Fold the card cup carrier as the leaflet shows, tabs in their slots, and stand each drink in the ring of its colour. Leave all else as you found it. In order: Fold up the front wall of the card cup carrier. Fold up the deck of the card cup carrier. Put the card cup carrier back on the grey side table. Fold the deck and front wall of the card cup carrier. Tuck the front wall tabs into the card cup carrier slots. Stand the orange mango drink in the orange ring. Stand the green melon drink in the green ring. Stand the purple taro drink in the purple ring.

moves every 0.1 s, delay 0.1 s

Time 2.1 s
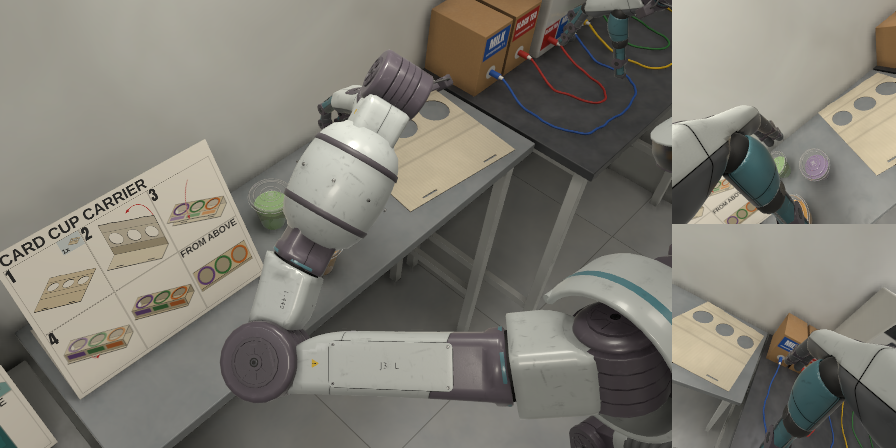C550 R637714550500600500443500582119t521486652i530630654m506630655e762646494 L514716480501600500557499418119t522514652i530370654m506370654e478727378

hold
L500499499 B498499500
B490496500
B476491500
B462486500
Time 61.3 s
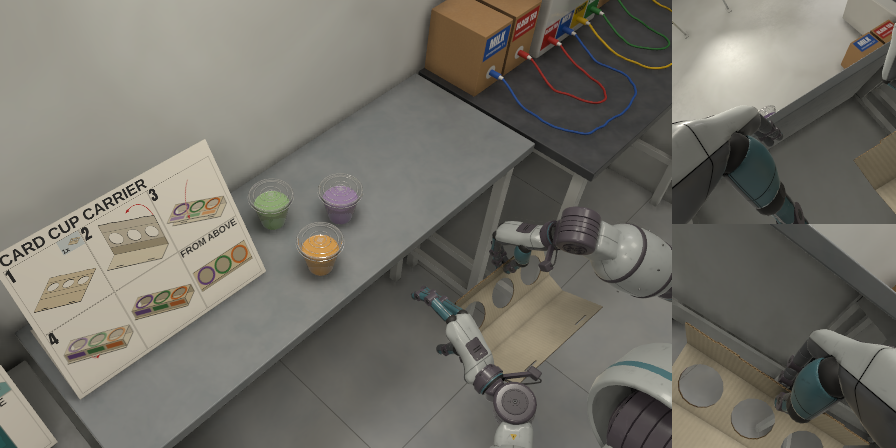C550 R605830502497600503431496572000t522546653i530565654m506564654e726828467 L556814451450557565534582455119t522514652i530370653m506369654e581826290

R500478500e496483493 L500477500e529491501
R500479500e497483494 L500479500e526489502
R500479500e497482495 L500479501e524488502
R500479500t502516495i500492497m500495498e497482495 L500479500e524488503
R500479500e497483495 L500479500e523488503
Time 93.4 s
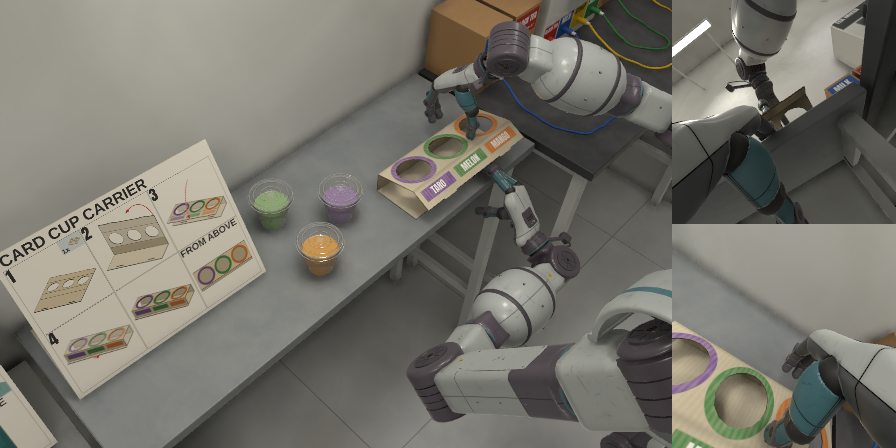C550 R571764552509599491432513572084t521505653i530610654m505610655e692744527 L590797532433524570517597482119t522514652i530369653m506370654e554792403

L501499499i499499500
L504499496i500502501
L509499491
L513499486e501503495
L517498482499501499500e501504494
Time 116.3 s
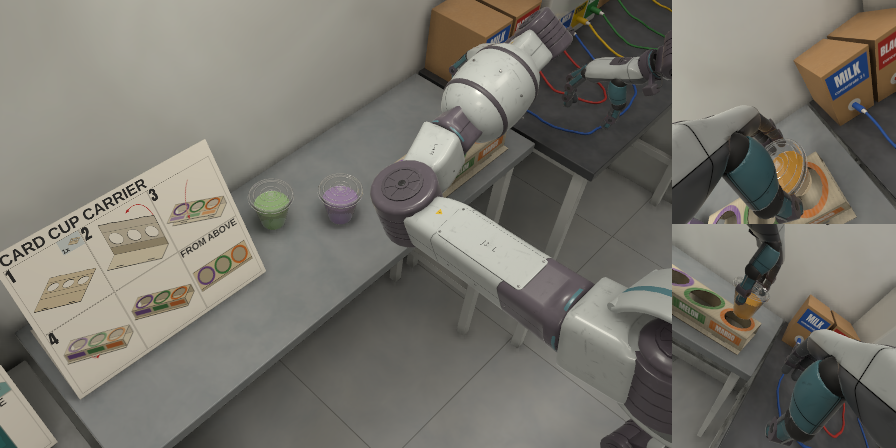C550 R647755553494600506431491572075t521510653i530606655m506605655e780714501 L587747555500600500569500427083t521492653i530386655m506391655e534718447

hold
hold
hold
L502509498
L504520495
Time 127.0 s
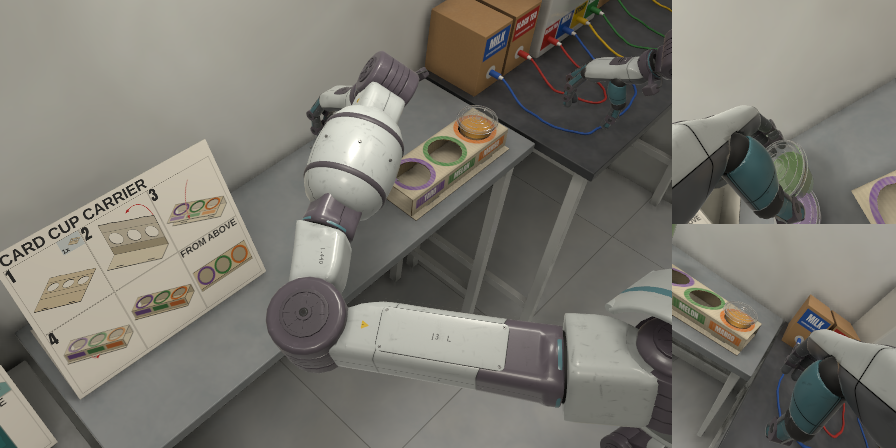C550 R647755553494600506431491572075t521510653i530606655m506605655e780714502 L515740514500600500572500430083t521496654i530391655m506396655e497715391

L561500525e516502543
L561499525499502500500e519501545
L560499525499502500500e521500545
L559501525500502500500e523500544
L557505524500502500500e524502541
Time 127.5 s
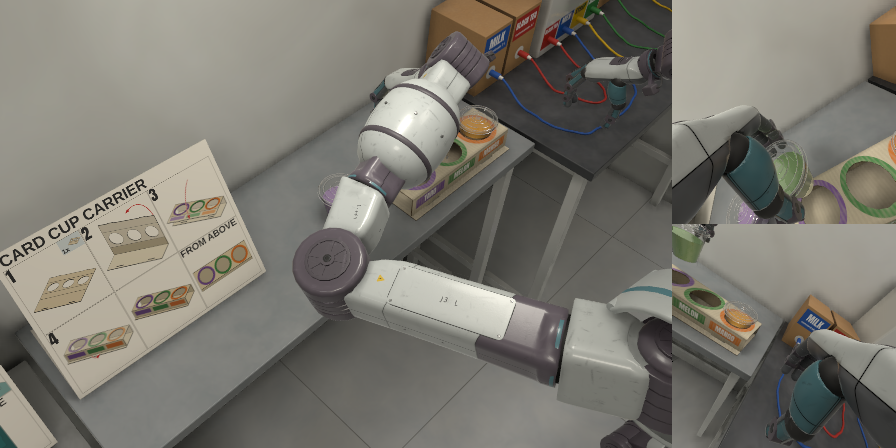C550 R647755553494600506431492572075t521510653i530606655m506605655e780714502 L548740527500600500570500428083t521496654i530391655m506396655e507715415

L552508521e524503537
L538514515
L523516509
L510511504
L503503501501501499500
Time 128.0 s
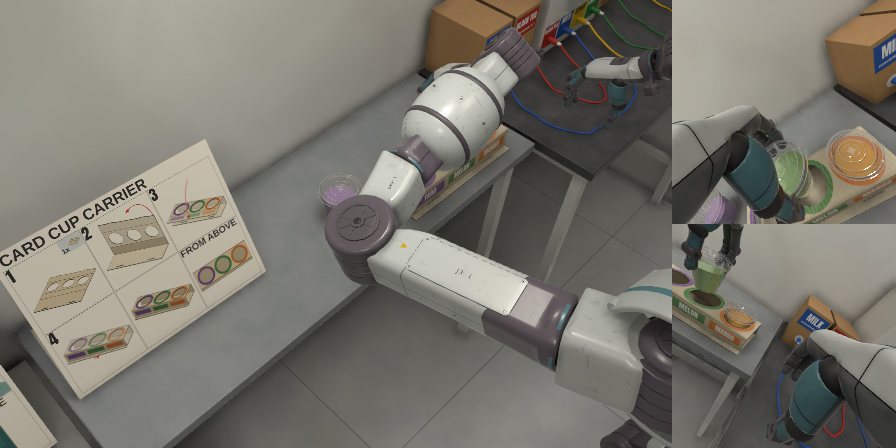C550 R647755553494600506431491572075t521510653i530606655m506605655e780714502 L568747535500600499569500427083t522496654i530391655m506396655e516719427

hold
hold
hold
hold
L500510501
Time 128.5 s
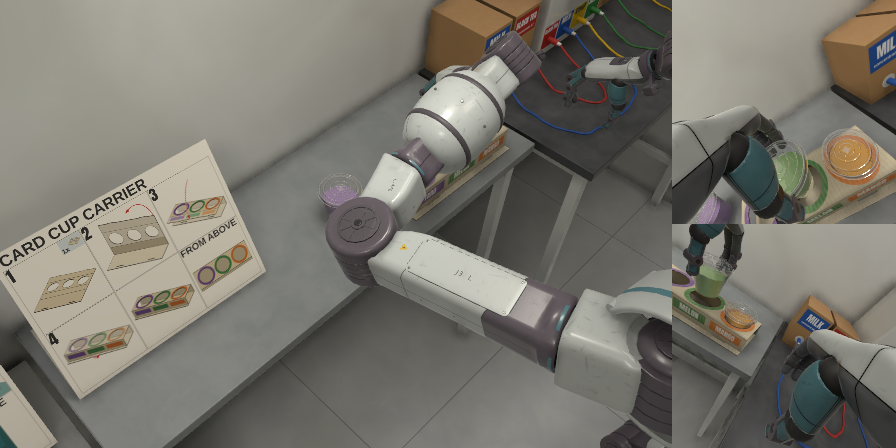C550 R647755553494600506431491572075t521510653i530606655m506605655e780714501 L568747535500600500568500427083t522496654i530391655m506396655e516719427

L500521502
L500529501e501512497
L500528501
L500525499
L500519499
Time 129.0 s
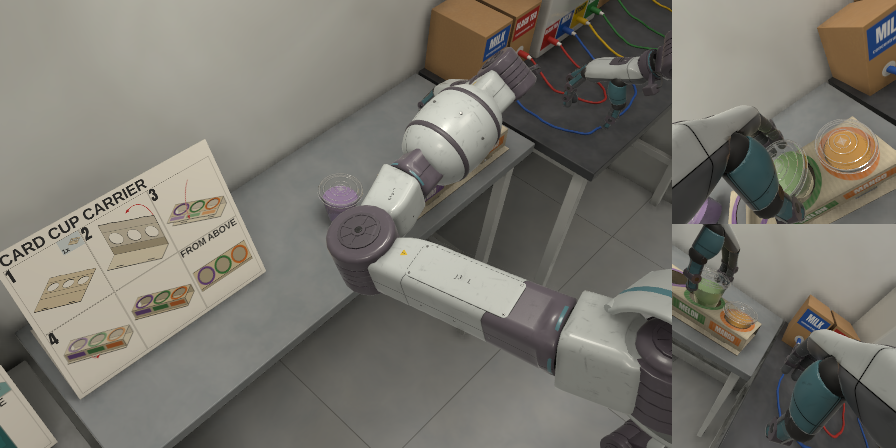C550 R647755553494600506431491572075t521510653i530606655m506605655e780714501 L569760536500600500568500427083t522496654i530391655m506396655e516725425

L500514500
L500511500
L500506500
L500502500
Lt501488501i499506500m501505499
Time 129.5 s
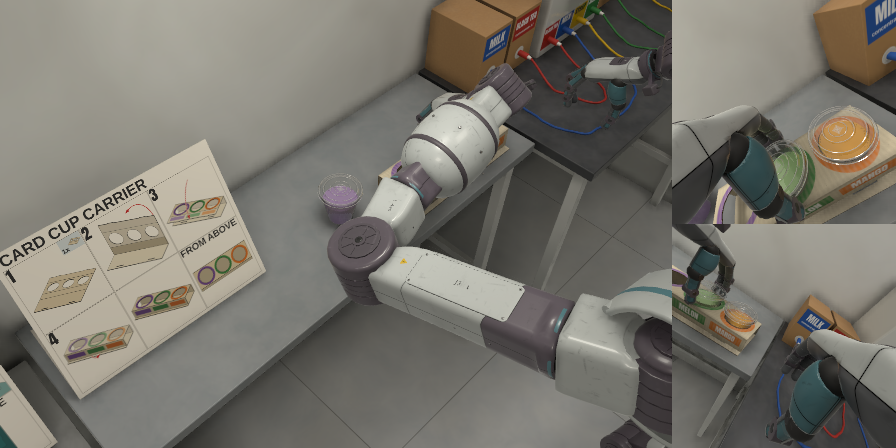C550 R647755553494600506431491572075t521510653i530606655m506605655e780714501 L568765536500600500568500427083t521496654i530391655m506396655e517728424

hold
hold
hold
hold
L501500500
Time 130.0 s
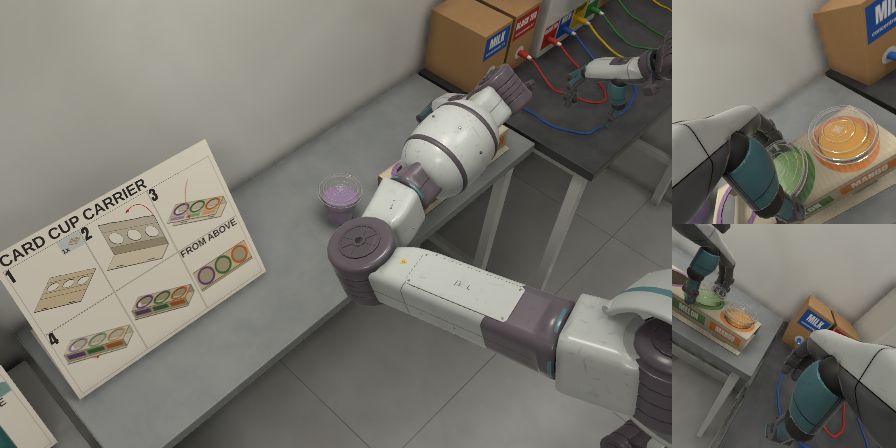C550 R647755553494600506431491572075t521510653i530606655m506605655e780714501 L568765536500600500568500427082t522496654i530391655m506396654e517728424

hold
hold
L500500500
Lt500494500i500503500m500503499
Lt500501500i500501500m500501500
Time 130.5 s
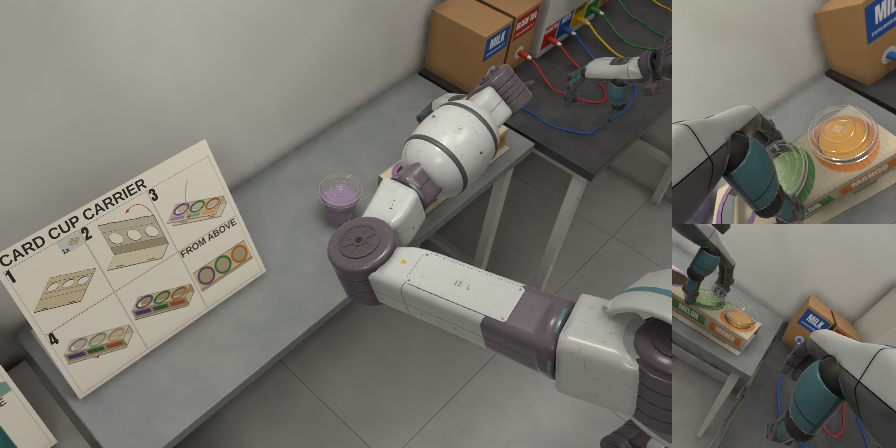C550 R647755553494600506431491572075t521510653i530606655m506605655e780714501 L568765536500600500568500427083t522496654i530391655m506396654e517729424

Li500499500m500499500
hold
Lt500500501i500499500m500499500
Li500499500m500498500
Lt500504500i500495500m500494500
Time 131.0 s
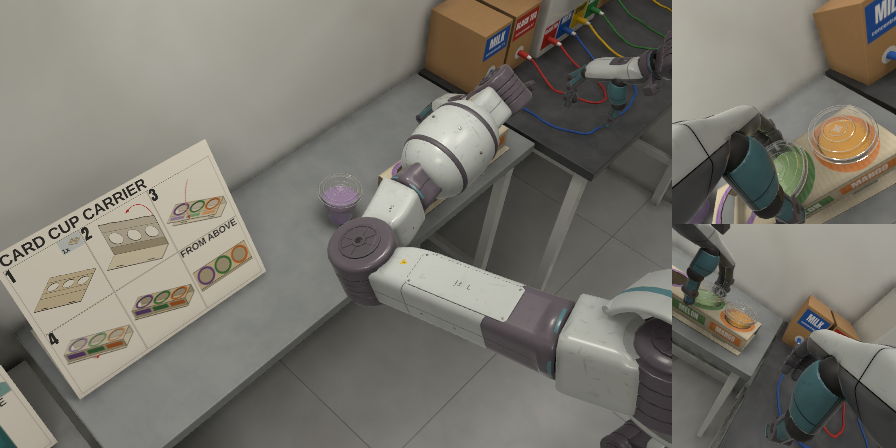C550 R647755553494600506431491572075t521510653i530606655m506605655e780714501 L569765536500600500568500427087t521499654i530389655m506394654e517729424

L500500500t500510499i500489500m500486500
Lt500513498i500487500m500483500
Lt500511498i500488499m500484500
Li500495500m500488500
Li500496499
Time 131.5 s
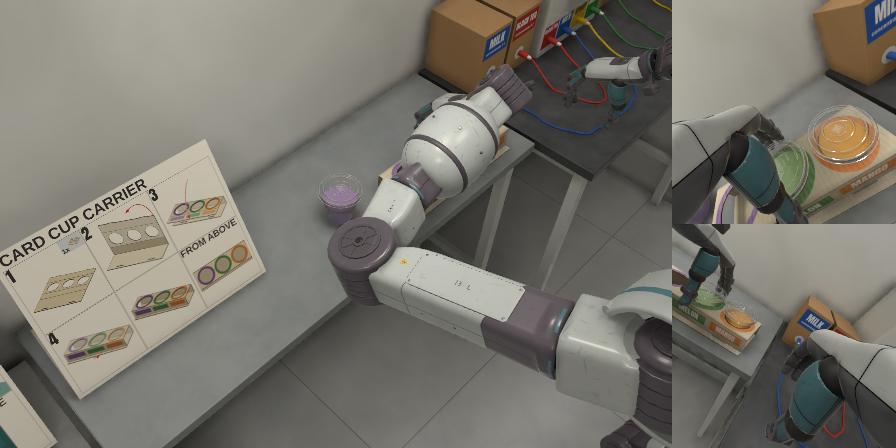C550 R647755553494600506431491572075t521510653i530606655m506605655e780714501 L569765536500600500568500427119t521513652i530373654m506374655e517729424

Lm500497500
hold
hold
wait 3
L500494500
L500483500e499488504
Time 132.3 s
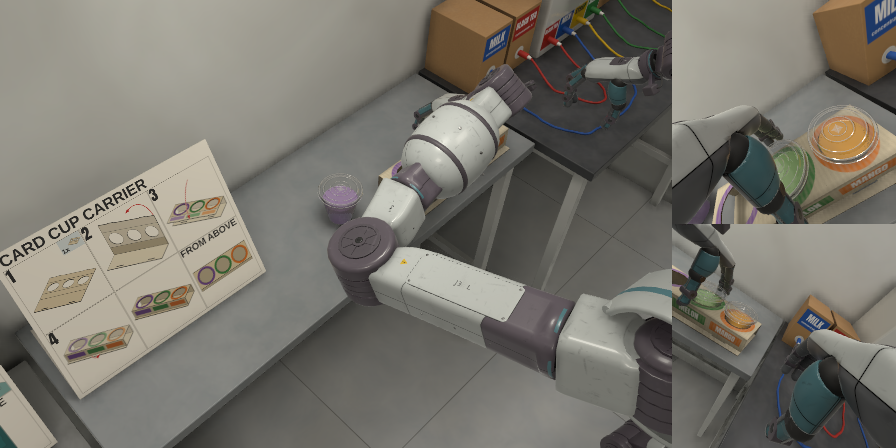C550 R647755553494600506431491572075t521510653i530606655m506605655e780714501 L569765536500600500568500427119t521514652i530370653m506370655e517728424

L499473499
L496469497
L485475490500499500500
L468487481500498500500e482492476
L454498473499498500500e475496462
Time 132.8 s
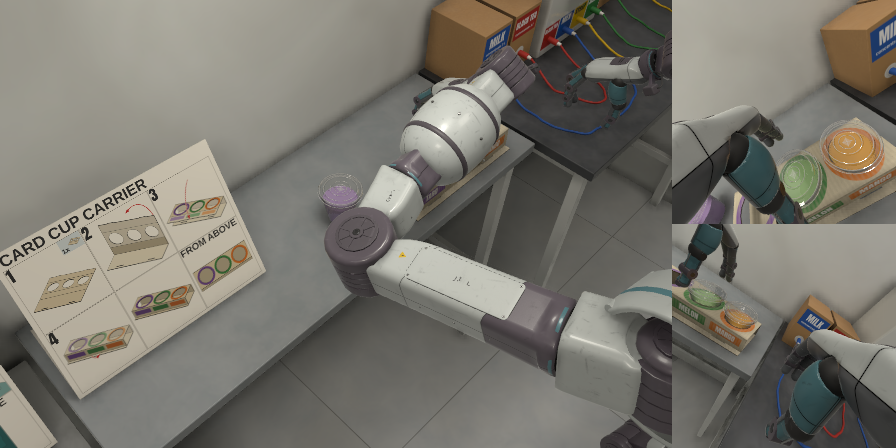C550 R647755553494600506431491572075t521510653i530606655m506605655e780714501 L562753532500600500569500428119t521514652i530370653m506370655e512722420

L448501469499498500500e473499455
L447502467500498500500e475500452
L448502467500498500500e477499451
L448502468500498500500e480498451
L448503468499498500500e483498452
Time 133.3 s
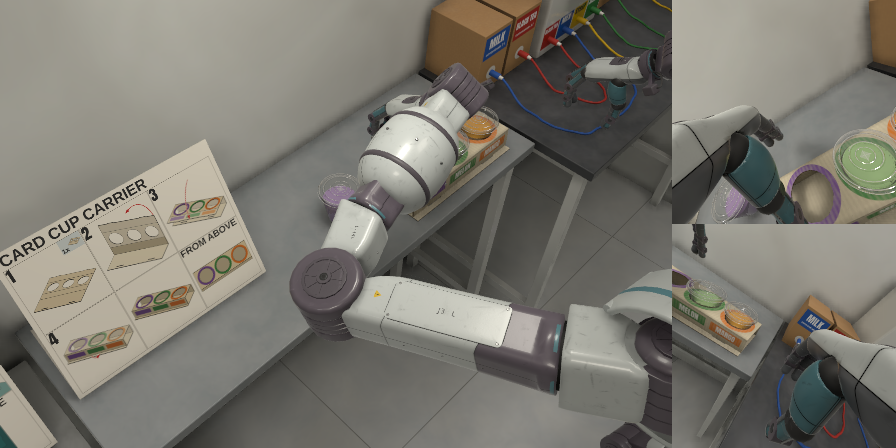C550 R647755553494600506431491572075t521510653i530606655m506605655e780714501 L537753517500600500571500430119t521514652i530370653m506370655e499721395

L448501469500497500500e485496453
L451501469e488496455
L459501474500498500500e491496462
L469500481
L482502489499499500500
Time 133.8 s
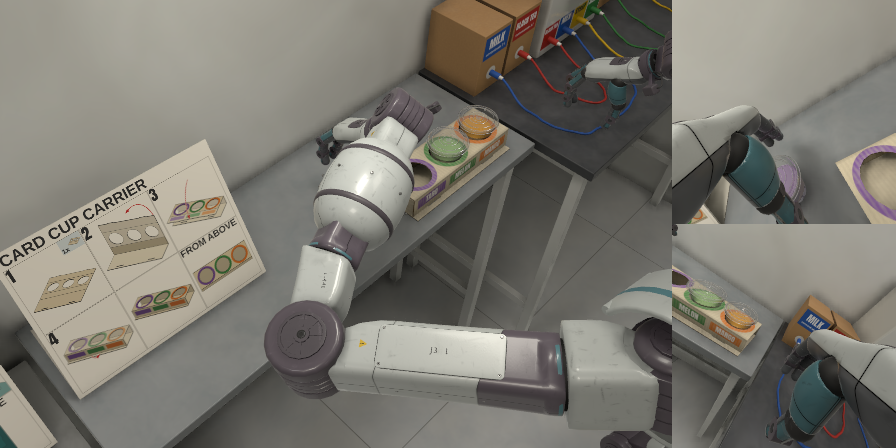C550 R647755552494600506431491572075t521510653i530606655m506605655e780714501 L512754501500600500574500433119t521514652i530370653m506370655e493719373

L493501496
hold
L500500500
hold
L500503499t500497501i500507501m500503500
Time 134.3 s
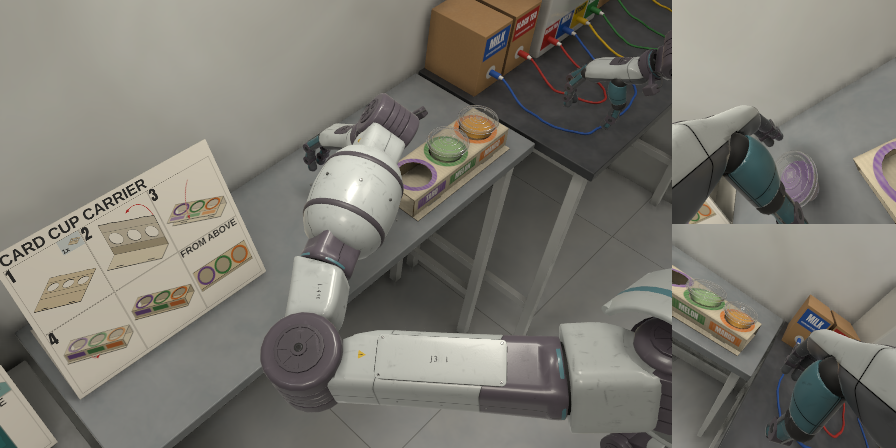C550 R647755553494600506431491572075t521510653i530606655m506605655e780714501 L509754499500600500574500433119t521514652i530370653m506370655e493719372

L500510499t500494501i500511501m500507500
L500521499t500490501i500513501m500510500
L500531500t500489501i500511500m500511500
L500528500t500489500i500510500m500511500
L500515500t500490500i500499500m500511500
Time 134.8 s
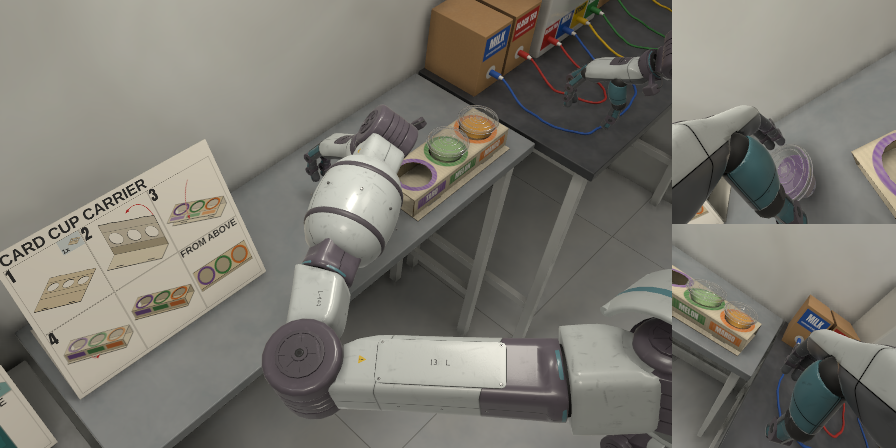C550 R647755553494600506431491572075t521510653i530606655m506605655e780714501 L509764499500600499574500433098t521502653i530385654m506381655e494724371

Lt500489500m500511500
Lt500501500m500511500
Lt500504500m500511500
Lt500495500i500504500m500500499
Lt500485501i500508501m500498500
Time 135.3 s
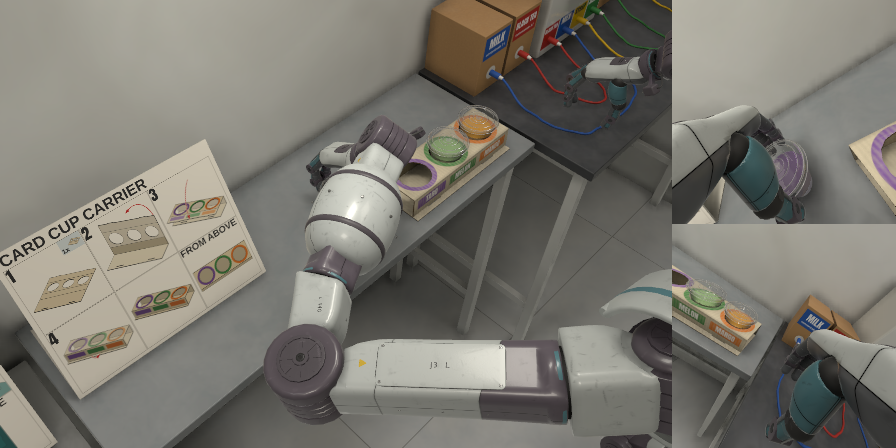C550 R647755553494600506431491572075t521510653i530606655m506605655e780714501 L509766499500600500574500433089t522499653i530383655m506396655e494725370

Lt500479500i500511501m500498500
Lt500485500i500508501m500504500
Li499509501m500506500
Lm500506499
hold
